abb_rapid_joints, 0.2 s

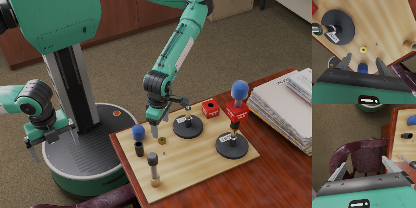R joints 83 39 -73 89 -96 102 -131, 651 -225 247, 0 0 -100, 0 100 0, 110. L joints 91 30 -108 91 90 -73 -86, 623 138 96, 0 0 -100, 56 -83 0, 76. Torso joints 616. Camera 1372 -248 1036, -64 32 -70, 50 86 -6
T_ROB_R: MoveAbsJ [82.7,38.7,-72.8,89.2,-96.3,102.0,-131.1], vmax, fine, tool0;
T_ROB_R: g_MoveTo 110.0;
T_ROB_L: MoveAbsJ [91.1,30.4,-107.7,90.9,90.4,-72.6,-85.7], vmax, fine, tool0;
T_ROB_L: g_MoveTo 76.5;
Set_torso [615.6];

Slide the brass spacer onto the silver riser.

T_ROB_L: MoveAbsJ [90.2,30.2,-107.9,90.3,89.9,-72.2,-85.2], vmax, fine, tool0;
